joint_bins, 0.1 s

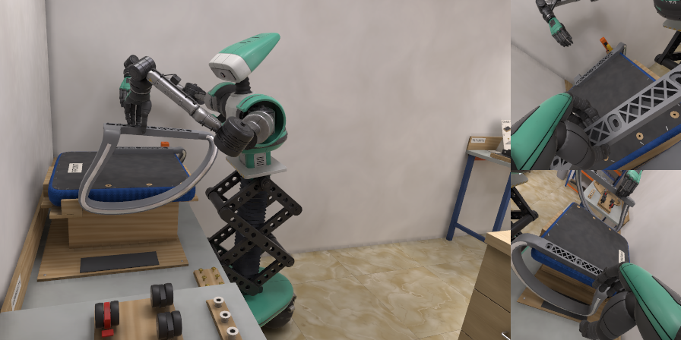R joints 89 73 -55 85 120 -100 -61, 470 -369 419, -1 0 -100, 16 99 0, 56, tips 15 11 124, 21 82 126, 4 82 126, -13 82 122, -28 85 110. L joints 94 56 -54 91 117 -98 -48, 482 223 453, 1 1 -100, 1 100 1, 34, tips 16 -20 124, 21 -69 125, 4 -69 125, -13 -69 121, -27 -67 109. Torso joints 204. Base. Camera 612 1533 739, -37 -88 -30, -93 35 10

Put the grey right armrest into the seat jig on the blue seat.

128 128 128 128 128 128 128 149 128 128 128 128 128 128 128 128 128 128 128 128 128 128 128 125 129 127 129 127 130 127 52 128 128 128 128 128 128 128 128 128 128 128 128 128 128 128 128 128 128 128
